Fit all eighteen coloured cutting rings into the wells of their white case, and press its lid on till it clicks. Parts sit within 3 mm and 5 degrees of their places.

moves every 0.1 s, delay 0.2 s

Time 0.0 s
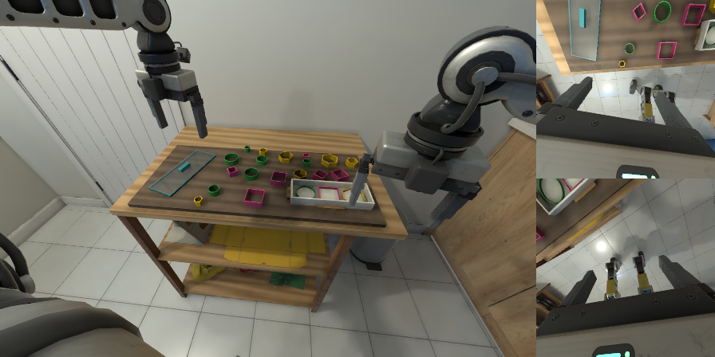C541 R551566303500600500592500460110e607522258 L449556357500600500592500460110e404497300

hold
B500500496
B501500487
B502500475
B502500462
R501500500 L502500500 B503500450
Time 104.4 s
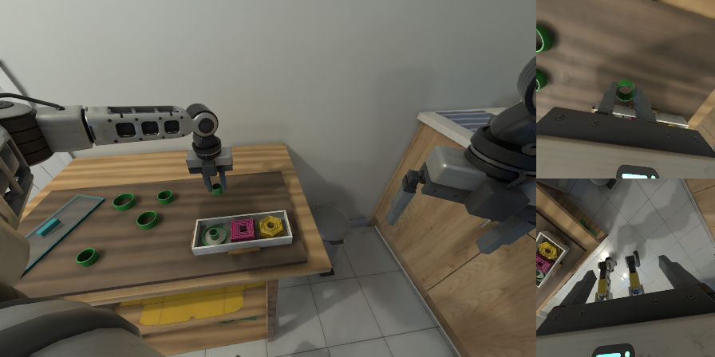C541 R563565293500600500592500460110e616523245 L462603353500600501599500513030e406534313

L504500453
L503500456499500500500
L503500465
L502501476
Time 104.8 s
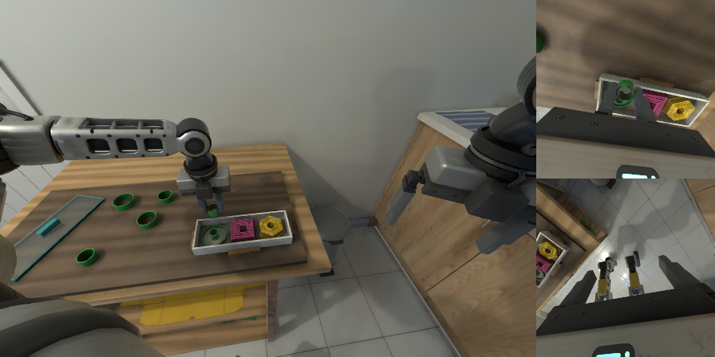C541 R563565293500600500592500460110e616523245 L464603333500600501599500513030e399535307

L501503487
L500505495
L500505500
L500504501
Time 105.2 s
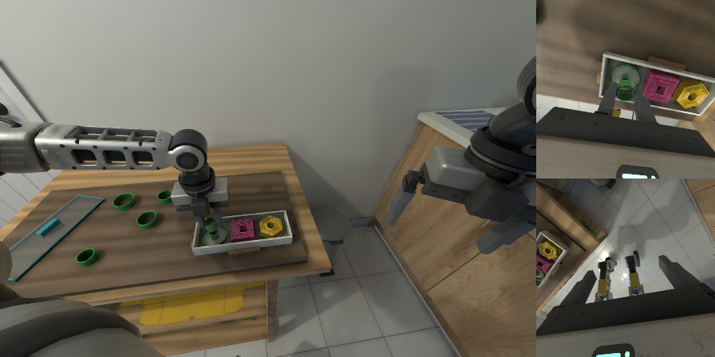C541 R563565293500600500592500460110e616523245 L465604324500600500599500513030e396535305

hold
hold
hold
L500504500e500497501
L500509500
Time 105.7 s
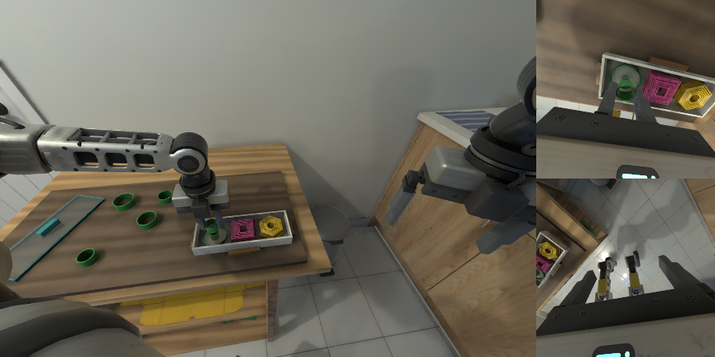C541 R563565293500600500592500460110e616523245 L465605324500600500599500513030e397536305

L500510500
L500510500
L500510500
L500511500
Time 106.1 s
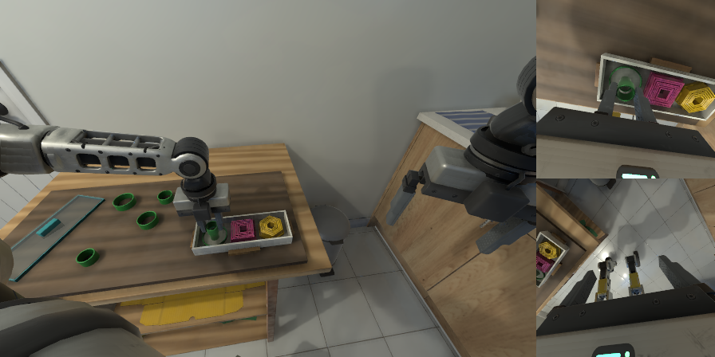C541 R563566293500600500592500460110e616523245 L465608324500600500599500513030e397535305

L500511500
L500510500
L500507500
L500504500500500500510
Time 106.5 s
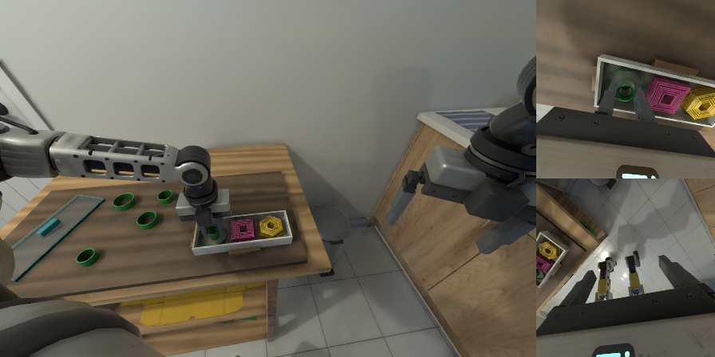C541 R563566293500600500592500460110e616523245 L465612324500600500599500513030e398537306

L500502500500500500508
hold
hold
hold
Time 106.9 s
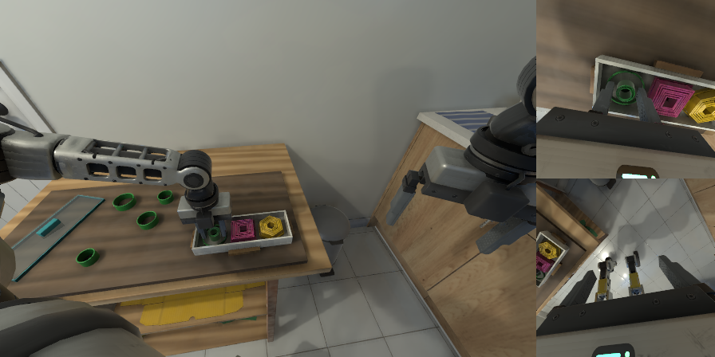C541 R563566293500600500592500460110e616523245 L465614324500600500599500513038e398537306

hold
L499488500
L496477500
L480478496
L461488492500500500514
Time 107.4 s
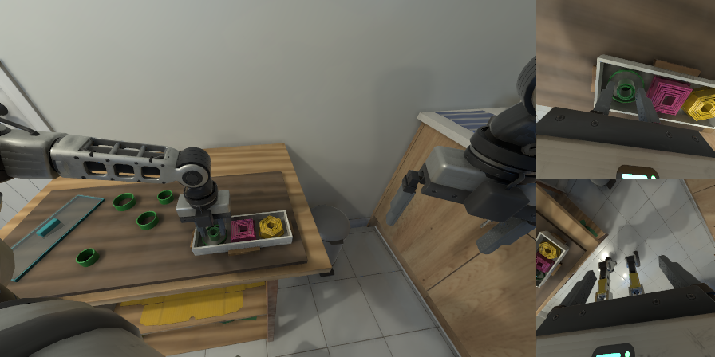C541 R563566293500600500592500460110e616523245 L464611324500600500599500513038e398537306

L448496489
L445499489
L445500489
L445500488
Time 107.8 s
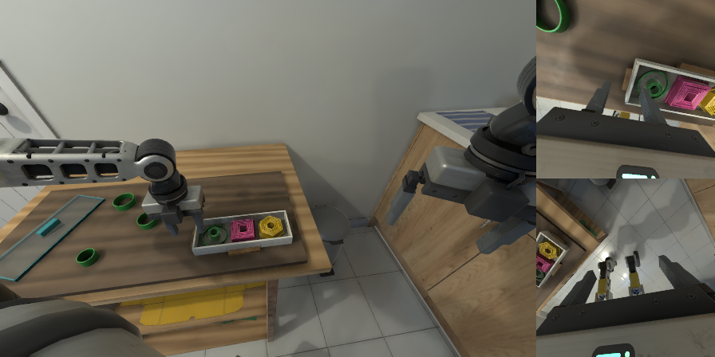C541 R563565293500600500592500460110e616523245 L447607321500600500599500513052e387534292

L445500488e483494445
L445500489e489496447
L445500489
L445500489
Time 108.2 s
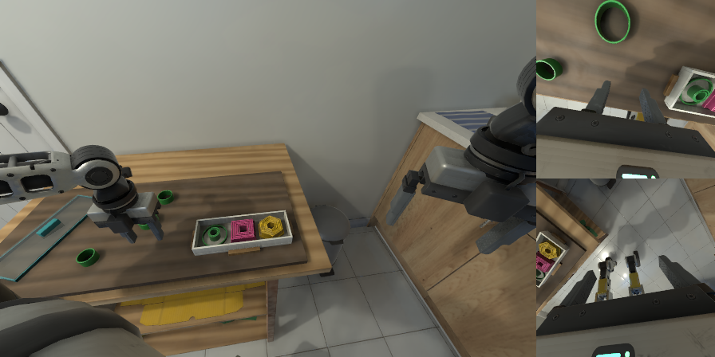C541 R563566293500600500592500460110e616523245 L424607316500600500599500513052e377531268

L446501489
L449502490e501497468
L458503492
L470504494
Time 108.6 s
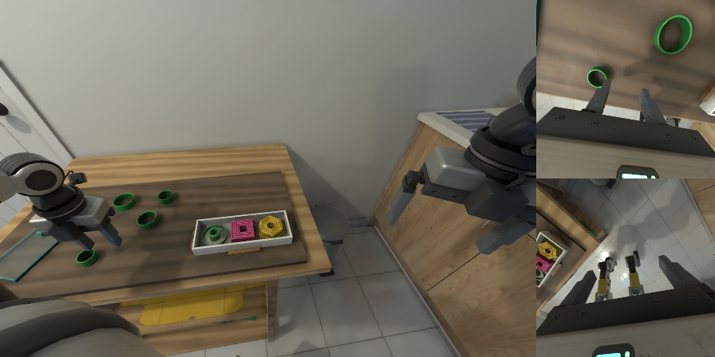C541 R563566293500600500592500460110e616523245 L400607311500600500599500513052e376528249

L484506496
L495506499
L499504500
hold
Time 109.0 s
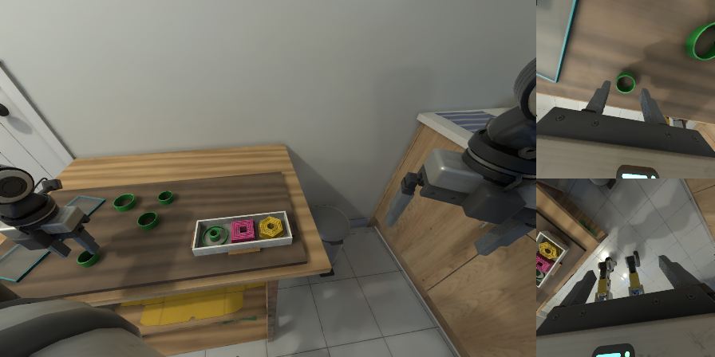C541 R563566293500600500592500460110e616524245 L390610309500600500599500513052e376529243

hold
hold
L501506501
L501511501
L500515501
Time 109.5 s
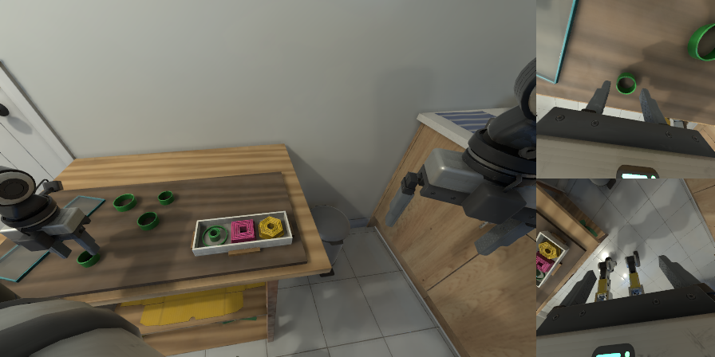C541 R563566293500600500592500460110e616524245 L390610309500600500599500513052e376529243

L500515500
L500510500
hold
hold
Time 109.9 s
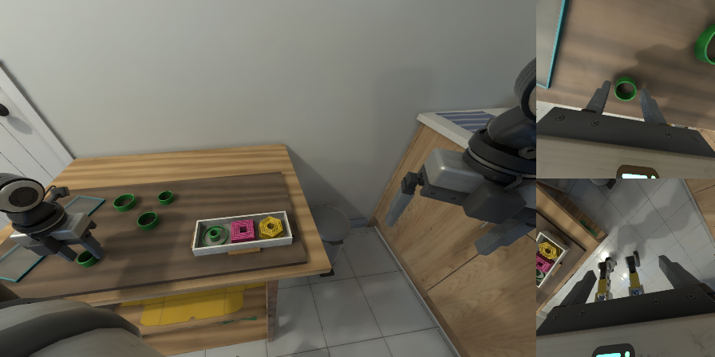C541 R563566293500600500592500460110e616524245 L390616309500600500599500513052e376529246

L500500500500500500481
hold
hold
hold
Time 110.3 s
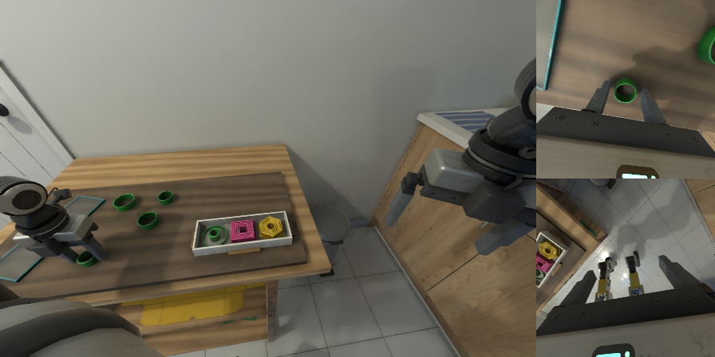C541 R563566293500600500592500460110e616524245 L390617309500600500599500513041e376529247

L500497500
L500486500500500500495
L502474500e501498488
L514471502e501499494
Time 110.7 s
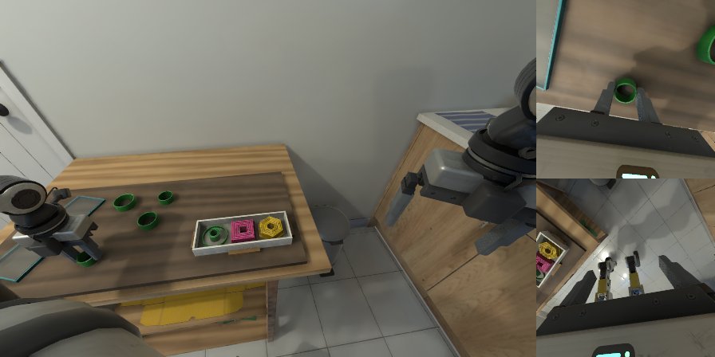C541 R563566293500600500592500460110e616524245 L390616309500600500599500513037e376529246

L529474506e500502505
L541484509
L547493510
L549499510
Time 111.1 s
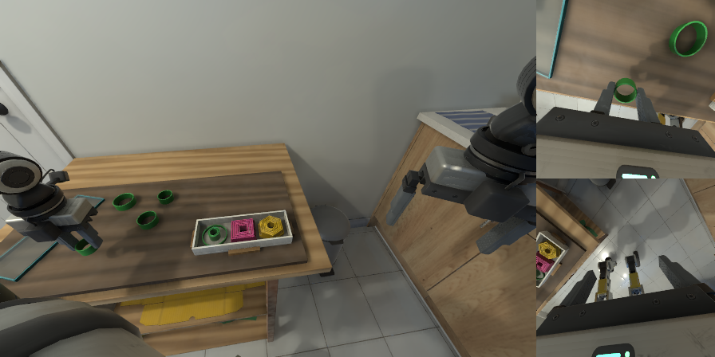C541 R563565293500600500592500460110e616523245 L398603311499600500599501513037e376527245

L550501510
L550501510
L550500510
L550500510
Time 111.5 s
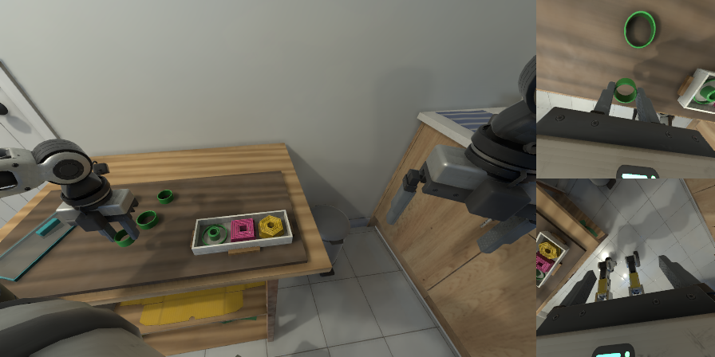C541 R563565293500600500592500460110e616523245 L419603315499600500599501513037e376529258

L549500510
L549500510
L549500510
L548500510e527505548
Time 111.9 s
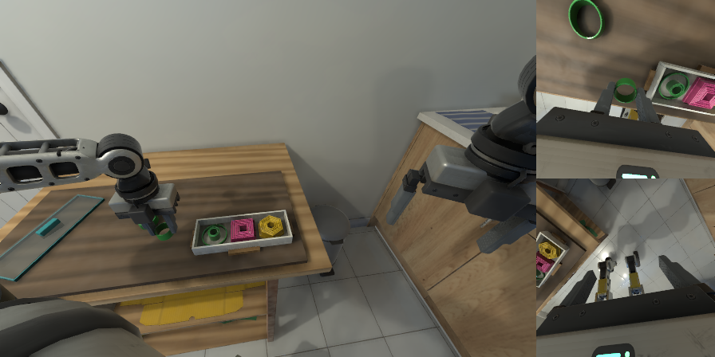C541 R563565293500600500592500460110e616523245 L440602319499600500599501513037e380532279

L545500509e529502543
L536500507e526501533
L526501505
L513502503
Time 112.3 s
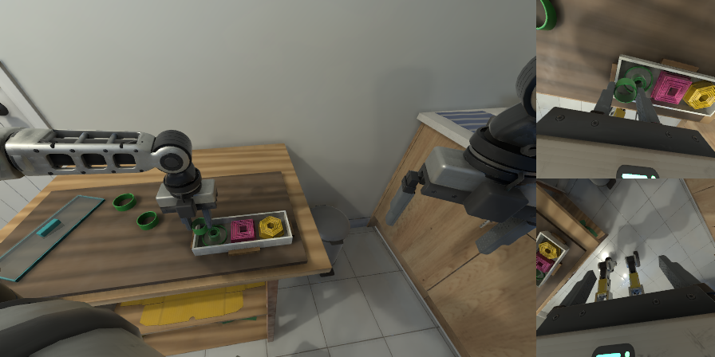C541 R563566293500600500592500460110e616523245 L460603323499600500599501513037e391534299

L504504501
L500505500
L500504500
hold
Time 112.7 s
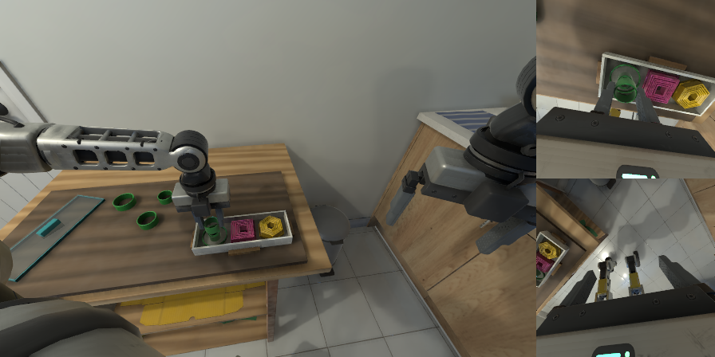C541 R563566293500600500592500460110e616523245 L465604324500600500599500513037e397535305

L500501500
hold
hold
L499504500
L498508500
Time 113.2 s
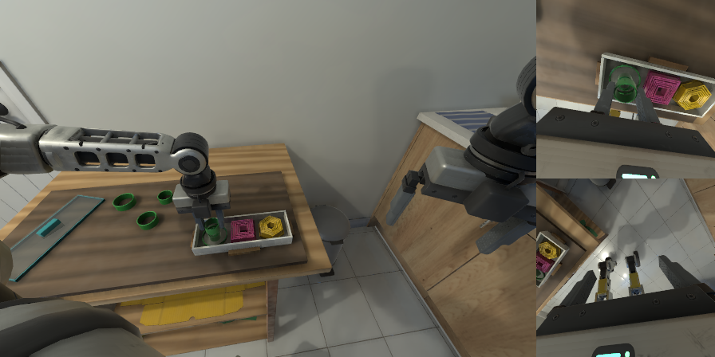C541 R563566293500600500592500460110e616523245 L465605324500600500599500513037e397536305

L499510500
L499509500
L500510500
L500511500
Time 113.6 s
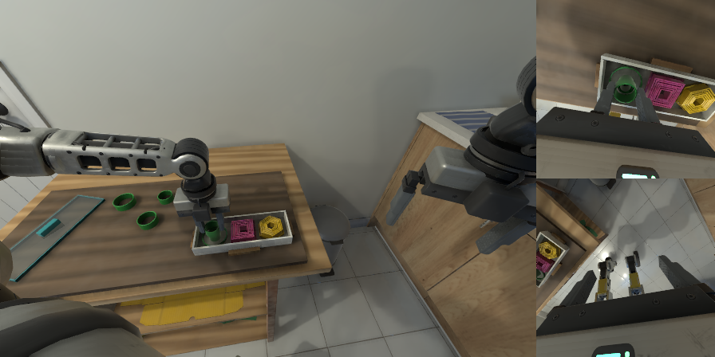C541 R563566293500600500592500460110e616523245 L464608324500600500599500513037e397536305

L500511500
L500509500
L500507499
L500504500500499500510
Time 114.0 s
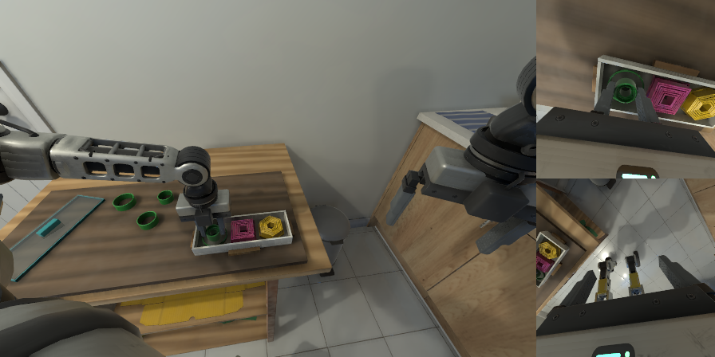C541 R563566293500600500592500460110e616523245 L464613324500600500599500513037e398538305

L500502500500499500508
hold
L500500500
hold
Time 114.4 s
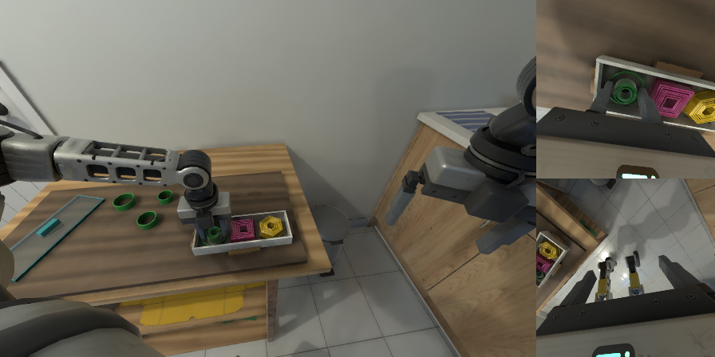C541 R563566293500600500592500460110e616523245 L464614324500600500599500514045e398538306

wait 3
L500487500
L498476502
L485479512
L470490522500501500514
L461497529
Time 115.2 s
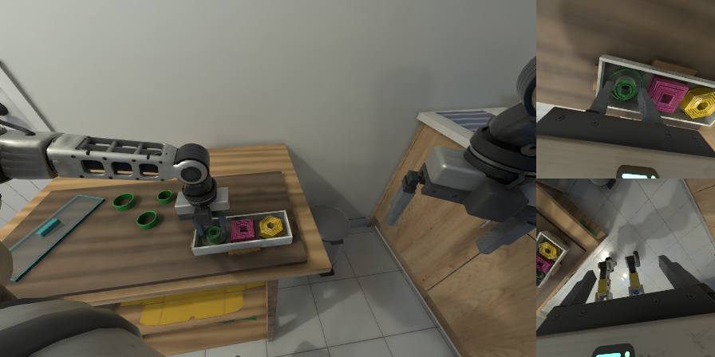C541 R563566293500600500592500460110e616523245 L464609324500600500599500514045e397537305

L459499531
L459500531
L459500531
L458500531
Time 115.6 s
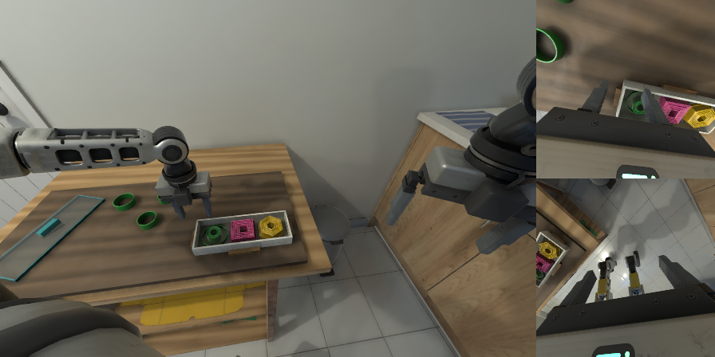C541 R563566293500600500592500460110e616523245 L449607336500600500599500513059e390535298

L458501531
L460501531
L463502529
L470503523
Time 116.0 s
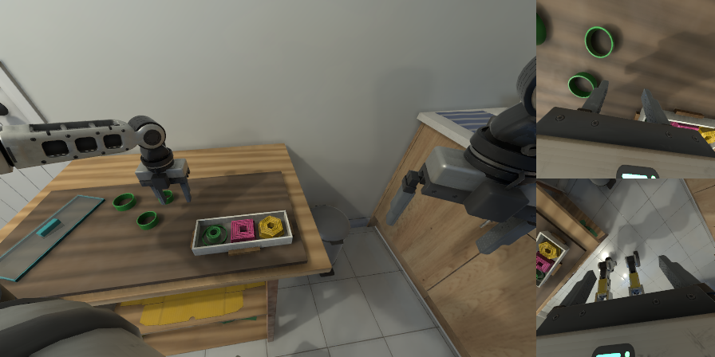C541 R563566293500600500592500460110e616523245 L432607349500600500599500513059e388534294

L479504516
L489505509
L496507503e501498503
hold
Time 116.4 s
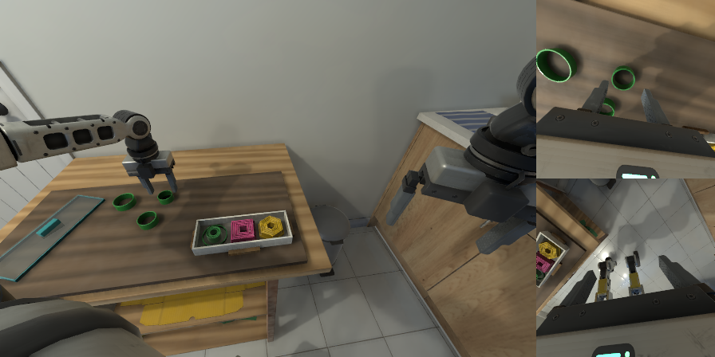C541 R563566293500600500592500460110e616523245 L419608359500600499599500513059e389535296

hold
hold
hold
L500506500
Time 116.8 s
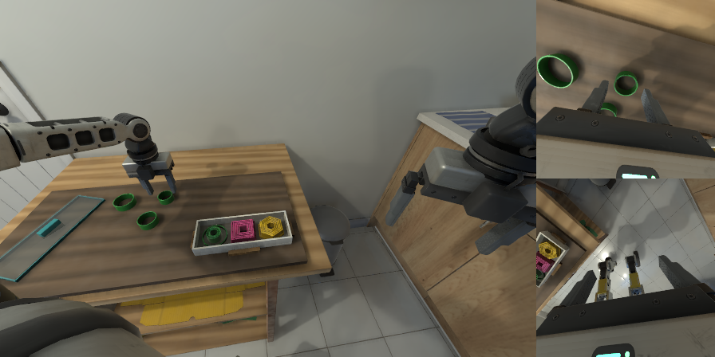C541 R563566293500600500592500460110e616523245 L418610360500600500599500513059e390535296

L501511501
L501515501
L501514500
L500510499
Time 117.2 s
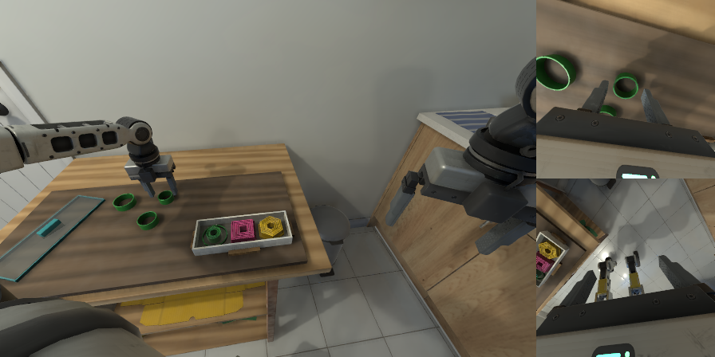C541 R563566293500600500592500460110e616523245 L418613360500600500599500513059e390535297

hold
hold
L500499500500500500480
hold
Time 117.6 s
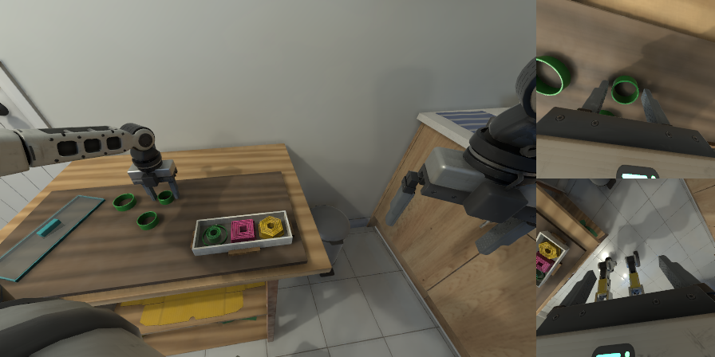C541 R563566293500600500592500460110e616523245 L418616360500600500599500513059e391536298

hold
hold
L500498500
L500487500500500500495
L502474499
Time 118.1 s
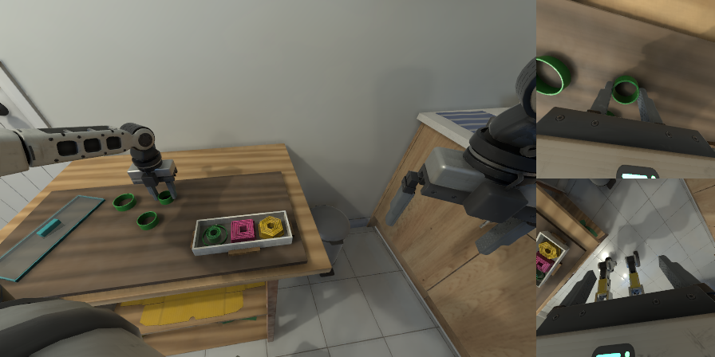C541 R563566293500600500592500460110e616523245 L418616360500600500599500513043e391536298

L512470491
L525474481
L535483474
L540493469
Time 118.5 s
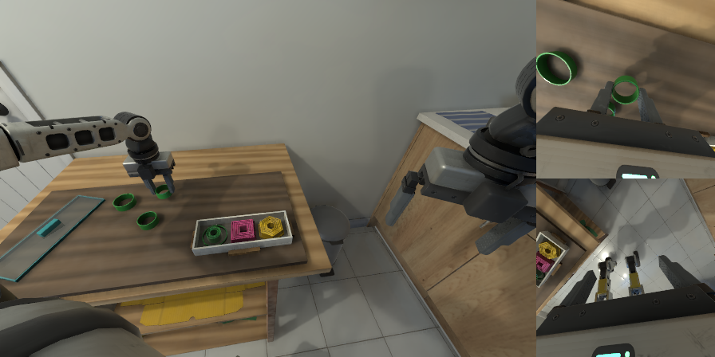C541 R563566293500600500592500460110e616523245 L420608358500600500599500513043e389535296

L542499467
L543501467
L543501468
L543500468e509500513
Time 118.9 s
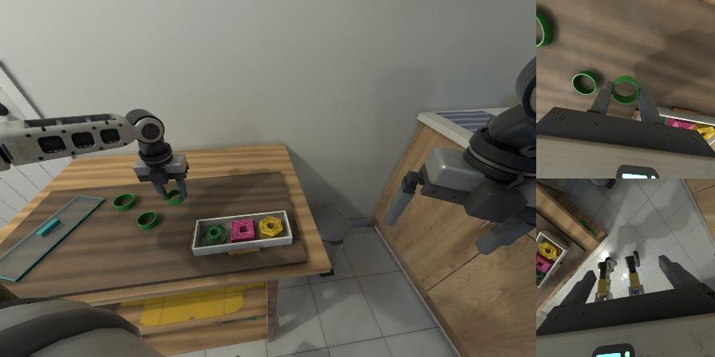C541 R563566293500600500592500460110e616523245 L436603346499600500599500513043e388534294

L542500469e512499517
L540500470
L532500476
L523500482
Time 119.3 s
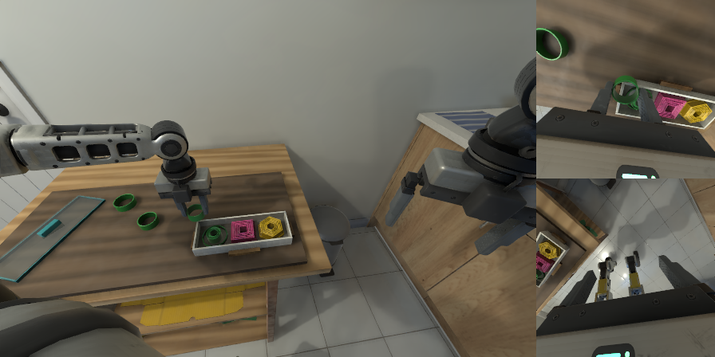C541 R563566293500600500592500460110e616524245 L454603332500600500599500513043e392534299

L512503490
L504505497
L500505500
L500504501
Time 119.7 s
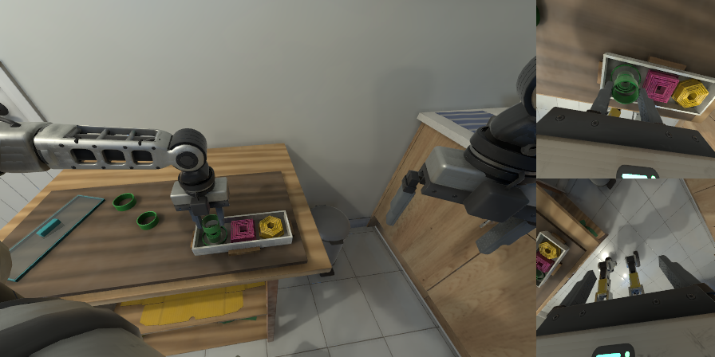C541 R563566293500600500592500460110e616523245 L465603324500600500599500513043e396535305

hold
hold
hold
L499504500
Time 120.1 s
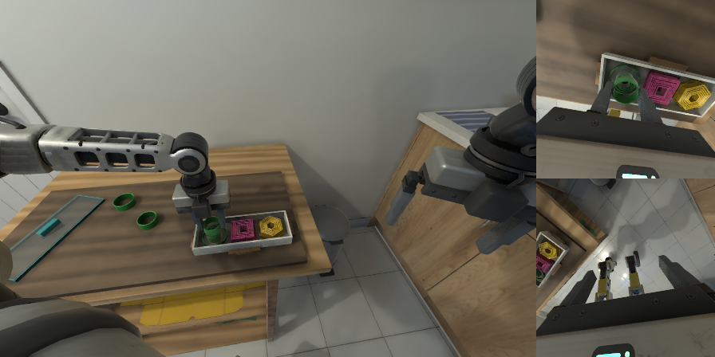C541 R563566293500600500592500460110e616523245 L465605324500600500599500513043e397536305

L499508499
L499510499
L500510500
L500510501
L500511500
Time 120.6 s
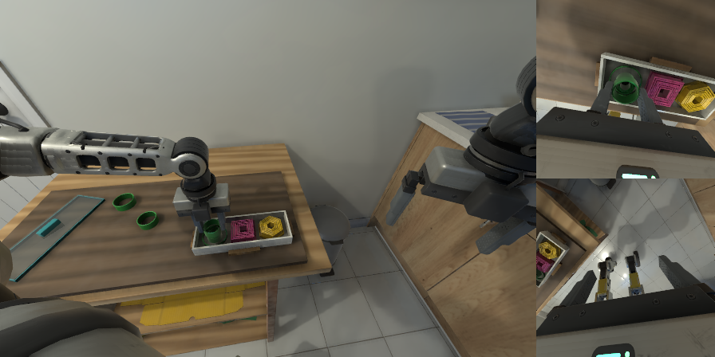C541 R563566293500600500592500460110e616523245 L465608324500600500599500513043e397536305

L500511500
L500509500
L500507500
L500504500500499500510
